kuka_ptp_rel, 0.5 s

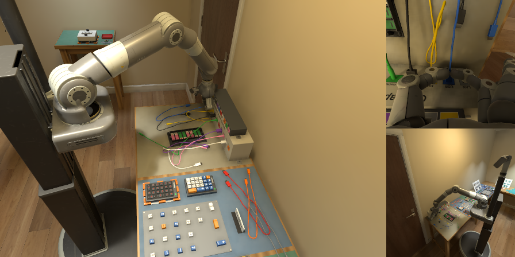R joints -15 67 11 71 -27 44 -64, 708 257 871, 9 5 -99, 13 99 6, 0, tips 0 -14 158, 30 119 161, 0 9 159, -30 121 161. Torso joints 900. Base. Camera 150 -727 1716, 32 66 -68, 92 -39 7

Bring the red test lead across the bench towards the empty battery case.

PTP_REL {A1 0.27, A2 -9.74, A3 0.07, A4 14.46, A5 1.02, A6 -5.41, A7 4.14}
GRIP(10.5)
SET_thumb({thumb_x 0.0, thumb_y -1.1, thumb_z -0.1})
SET_middle({middle_x 0.0, middle_y 1.3, middle_z 0.7})
SET_ring({ring_x 0.0, ring_y 1.2, ring_z -1.5})
